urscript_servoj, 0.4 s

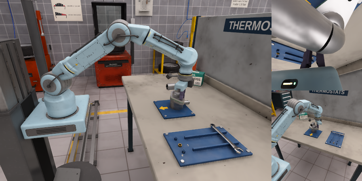R joints 18 50 11 68 -30 75 17, 684 -140 100, 0 0 -100, 71 71 0, 12. Torso joints 497. Base. Camera 312 -816 440, 17 90 -39, 98 -19 0
servoj([0.3173, 0.8669, 0.1887, 1.1792, -0.5214, 1.3068, 0.2929])
rq_move(213)
set_torso([0.497])
set_base([0.000, 0.000, 0.0000])

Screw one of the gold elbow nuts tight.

servoj([0.2244, 0.8723, -0.0053, 1.1569, -0.3622, 1.3169, 1.0126])
rq_move(255)
